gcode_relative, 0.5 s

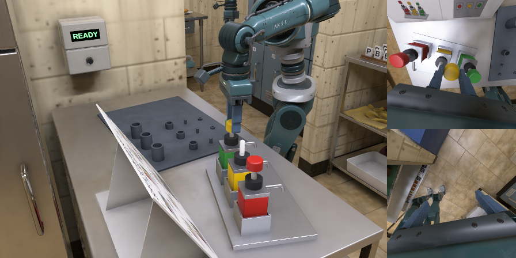R 332 -380 1088, 0 0 -100, 0 -100 0, 110. L 89 740 1101, 0 -1 -100, 45 -89 1, 35. Base. Camera -52 1500 1475, 27 -85 -45, -96 -29 -2

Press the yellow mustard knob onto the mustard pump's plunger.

T2 G91 G1 X-19.8 Y15.5 Z-6.6 A0.4 B-0.2 C-0.5 S24.4
